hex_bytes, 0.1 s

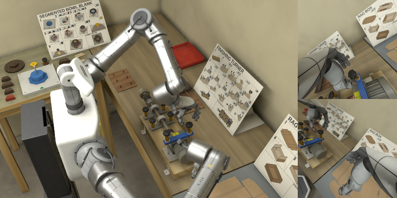R 103 1245 968, -24 97 6, 75 14 65, 89, tips 10 -2 134, 25 104 136, 6 104 135, -12 104 131. L 71 1257 1249, 1 100 0, -87 0 -49, 47, tips 13 -19 134, 26 -82 136, 6 -82 135, -11 -44 70. Base. Camera 1492, -6 66 74, 100 9 0

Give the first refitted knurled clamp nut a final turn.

80080080080080080023F8008008008008008008008008008008008008008008008008008008D6800800800800800800800800800800800800800800800
